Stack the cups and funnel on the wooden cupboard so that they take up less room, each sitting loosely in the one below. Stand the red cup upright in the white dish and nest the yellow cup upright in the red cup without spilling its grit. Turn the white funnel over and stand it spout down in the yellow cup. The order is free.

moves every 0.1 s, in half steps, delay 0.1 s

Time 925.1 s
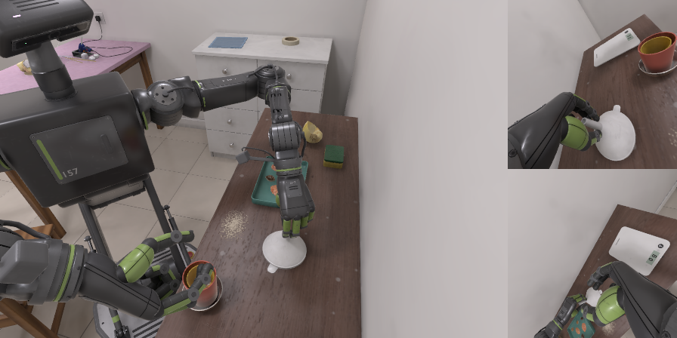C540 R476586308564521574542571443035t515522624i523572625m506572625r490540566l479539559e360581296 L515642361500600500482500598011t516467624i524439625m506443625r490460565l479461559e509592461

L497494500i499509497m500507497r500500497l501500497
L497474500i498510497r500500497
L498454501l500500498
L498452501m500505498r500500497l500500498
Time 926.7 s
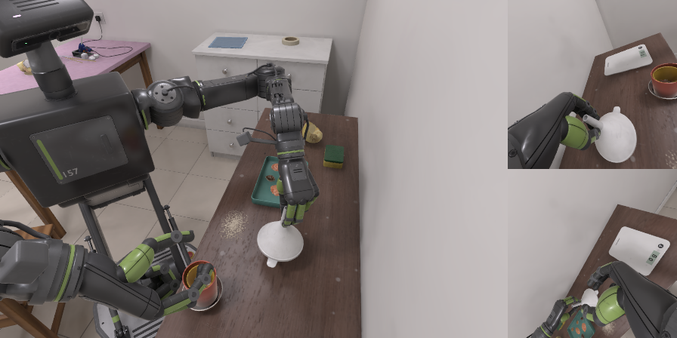C540 R476586308564521574542571443035t515522624i523572625m506572625r490540566l479539559e360581296 L514628359488599493468503595006t515464624i524438626m506447624r490457556l478459551e509592461

L490472488485472523500i497514495m500502499
L490474488488472523500
L490474488488474523500
L490474488486474521500
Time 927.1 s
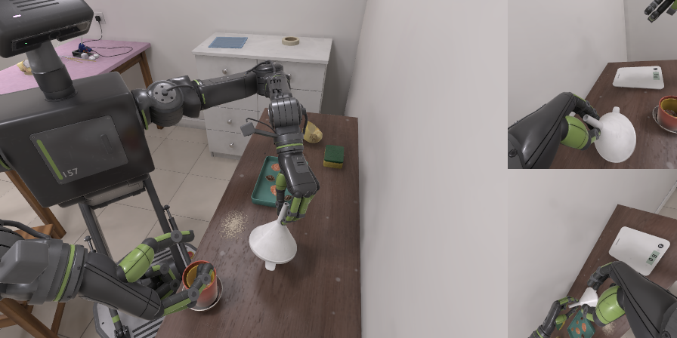C540 R476586308564521574542571443035t515522624i523572625m506572625r490540566l479539559e360581296 L511623356474594478448505585006t515464624i524438626m506447624r490457556l478459551e508590463

L490472488485472523500
L488472489486472524500
L488474489486474524500
L490474488486474521500
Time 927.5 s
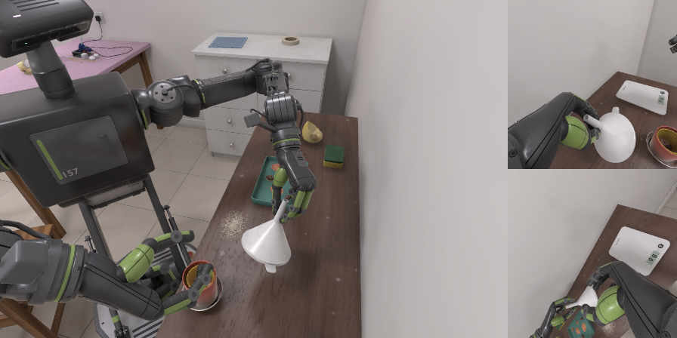C540 R476586308564521574542571443035t515522624i523572625m506572625r490540566l479539559e360581296 L509617352464585463431502572006t515464624i524438626m506447624r490457556l478459551e507589464

L490474488486472521500
L487474487486474524500m500501499
L487474487486474524500
L487474487486472521500
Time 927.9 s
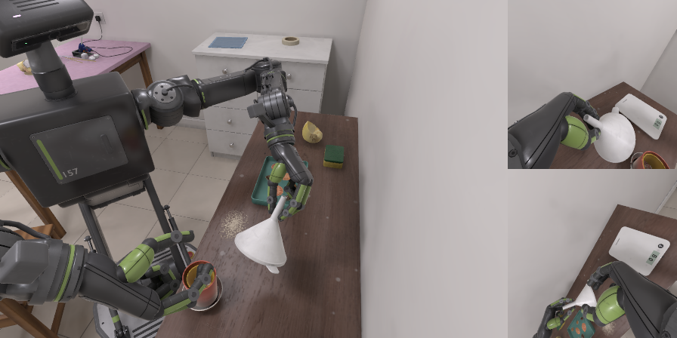C540 R476586308564521574542571443035t515522624i523572625m506572625r490540566l479539559e360581296 L507611348459572445416494555006t515464624i524438626m506447624r490457556l478459551e507589464

L487474487486472521500
L486474489486474524500
L486474489486474524500i497515494m500500501
L484474487486472524500
